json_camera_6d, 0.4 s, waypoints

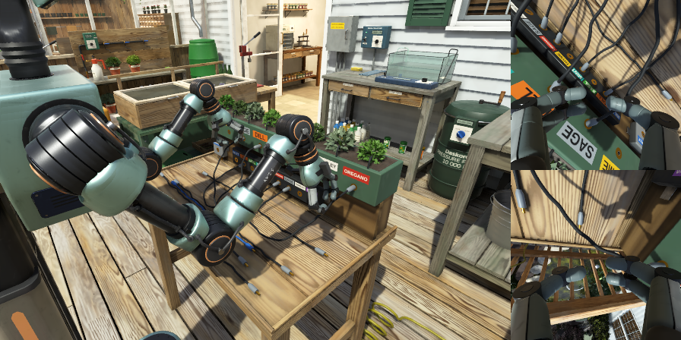R 193 93 790, 43 81 41, 50 -59 63, 24, tips 0 -21 129, 12 20 130, -12 20 130. L -85 -102 1136, 41 74 53, -91 27 33, 24, tips 0 22 129, 12 -20 130, -12 -20 130. Base. Camera 629, -3 -88 -47
{"right": {"position": [0.193, 0.093, 0.790], "rotation": [-0.749, 0.071, 0.659, 0.501, -0.589, 0.634], "gripper": 0.024, "thumb": [0.000, -0.021, 0.129], "index": [0.012, 0.020, 0.130], "middle": [-0.012, 0.020, 0.130]}, "left": {"position": [-0.085, -0.102, 1.136], "rotation": [-0.102, 0.616, -0.781, -0.906, 0.267, 0.329], "gripper": 0.024, "thumb": [0.000, 0.022, 0.129], "index": [0.012, -0.020, 0.130], "middle": [-0.012, -0.020, 0.130]}, "base": [0.000, 0.000, 0.000]}

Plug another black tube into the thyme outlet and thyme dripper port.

{"right": {"position": [0.197, 0.141, 0.800], "rotation": [-0.669, -0.033, 0.743, 0.666, -0.471, 0.579], "gripper": 0.024, "thumb": [0.000, -0.021, 0.129], "index": [0.012, 0.020, 0.130], "middle": [-0.012, 0.021, 0.130]}, "left": {"position": [-0.128, -0.105, 1.168], "rotation": [0.197, 0.611, -0.766, -0.917, 0.391, 0.076], "gripper": 0.024, "thumb": [0.000, 0.022, 0.129], "index": [0.012, -0.021, 0.130], "middle": [-0.012, -0.020, 0.130]}, "base": [0.000, 0.000, 0.000]}
